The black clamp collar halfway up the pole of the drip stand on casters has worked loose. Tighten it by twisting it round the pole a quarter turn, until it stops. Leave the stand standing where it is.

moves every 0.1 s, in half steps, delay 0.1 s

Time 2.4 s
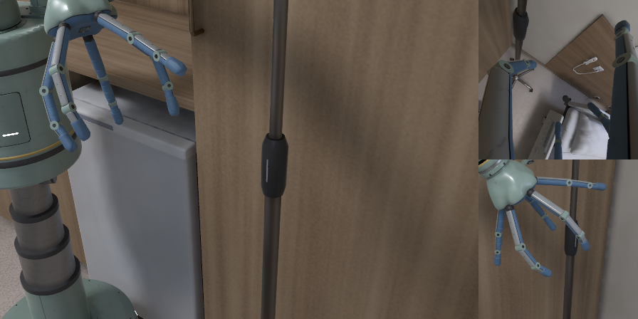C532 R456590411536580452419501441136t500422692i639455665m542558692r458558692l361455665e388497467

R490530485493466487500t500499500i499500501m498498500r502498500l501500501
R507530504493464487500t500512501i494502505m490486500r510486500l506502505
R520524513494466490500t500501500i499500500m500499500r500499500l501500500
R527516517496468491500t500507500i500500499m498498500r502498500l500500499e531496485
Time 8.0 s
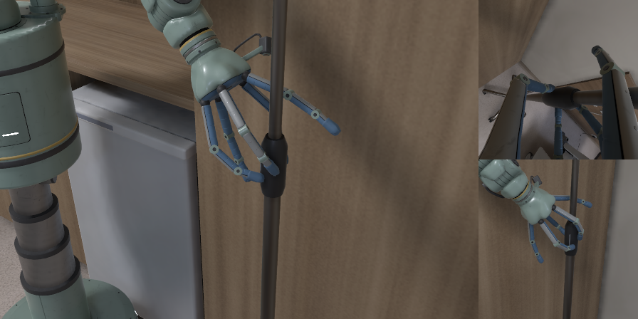C532 R510614424551573454434499425036t500478689i605466689m514519692r484522691l396466688e444518485

R504498509500540500500
R507498508498542499500
R507498508499542497500
R507498508499540497500
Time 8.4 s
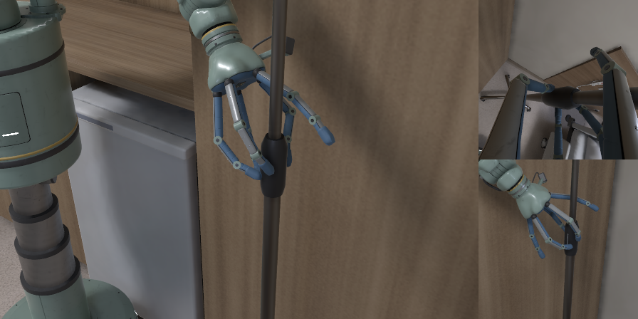C532 R510614424535573441415499447036t500478689i602467689m514519692r484522691l396466689e451521493

R508498507499538497500
R508498507499538497500m478467482r523466483l501500500
R505500507498534499500t500535483m478467481r523466482
R506500506498528499500m478467482r523466483
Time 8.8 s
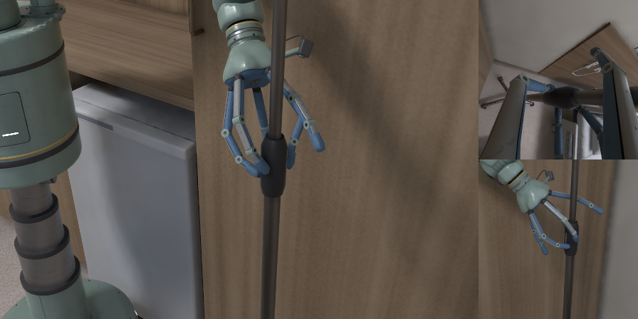C532 R510614424517573434404499474036t500478689i602467689m514519692r484522691l397466689e458526495

R506498506499522497500m478467482r523466483
R504498505499518497500m478467482r523466483
R503500506498514499500m478467481r523465482
Rm479468481r523465482
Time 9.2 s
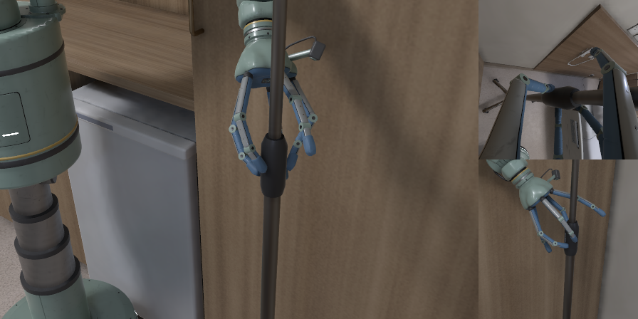C532 R510614424506573432400499491035t500478689i602467689m513518692r484522692l398467689e463531495

Rm478467481r523465482
Rm479467481r523465482
Rm479467481r523465482
Rt500520492m488481491r513480492
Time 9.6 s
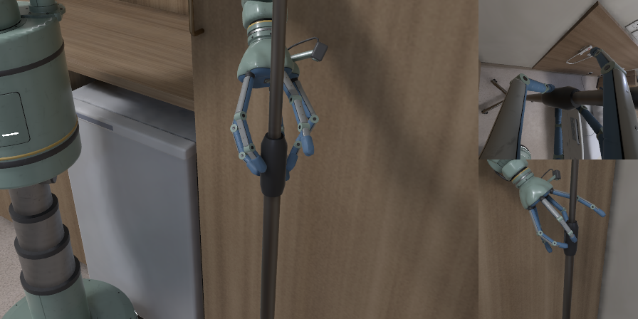C532 R510614424504573431400499493036t500478689i602467689m513519692r484522692l397467689e464533496

R502498505t500502499m499498499r501498499
R502498508t500499500m500501500r500501500
R501498510t500499500m501501500r499501500
R501496514t500499500m500500499r499501500
R501492519t500498500m500500499r499502500
R499488534t500491501i513496493m505506499r496506500l487496493
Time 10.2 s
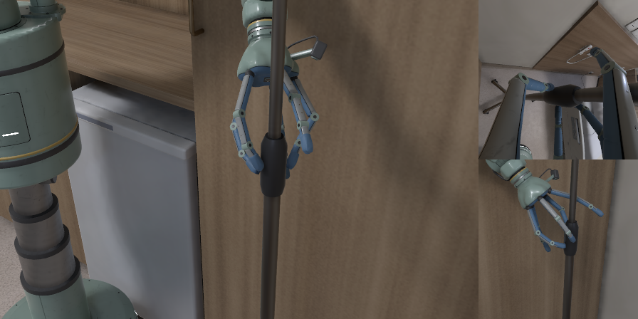C532 R510614427504572431400499494043t500475689i602467689m517524693r483524692l397467689e464532498

R497482555500496500500t500484502i524492486m508511498r493509500l480494489
R491478575500488500500t500480502m512516498r491513500l480494488
R476474585500480500500t500480501i516495489m511515499r490514500l481494487
R465472584502474501500t500483500i512496491m509512500r491513499l484495487
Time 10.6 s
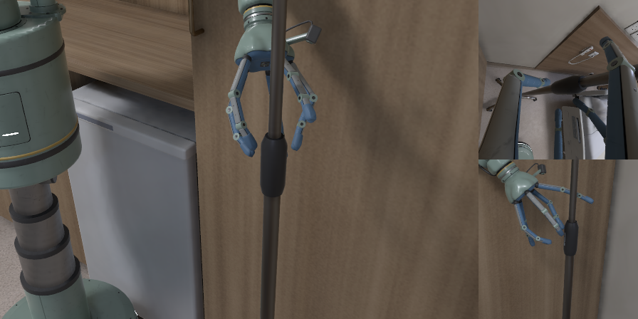C532 R509611437507572431401500489070t500460691i623460677m525534691r476533692l380461680e462526506

R459474573501474503500t500491500i510497492m504506501l487496490
R460480560502478501500t500496500i508497494l493498494
R468486546502484501500i504499496r499501500e465460535
R477490529502490501500i502499498l499500499
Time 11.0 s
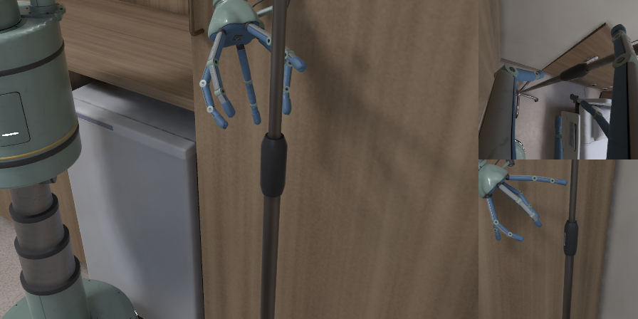C532 R501605454521572434405500470100t500444692i637455667m533546692r467545691l363455666e449512525

R491498513
hold
hold
hold
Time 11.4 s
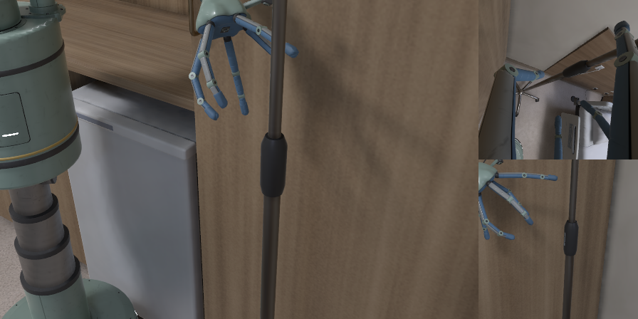C532 R499604457523572435406500466100t500444692i638455665m533546692r467546691l362455666e448510526

hold
hold
hold
hold
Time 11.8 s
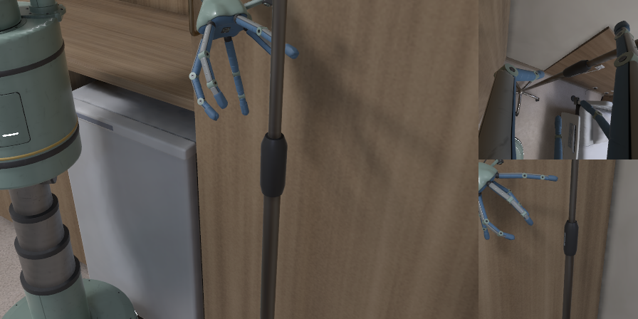C532 R499604457523572435406500467100t500444692i638455665m533546692r467546691l362455665e448510525

hold
hold
hold
hold
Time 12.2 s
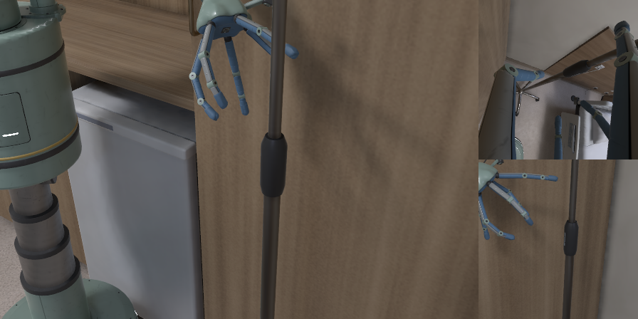C532 R499604457523572435406500467100t500444692i638455665m533546692r467546691l362455665e448510525

hold
hold
hold
hold
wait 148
done
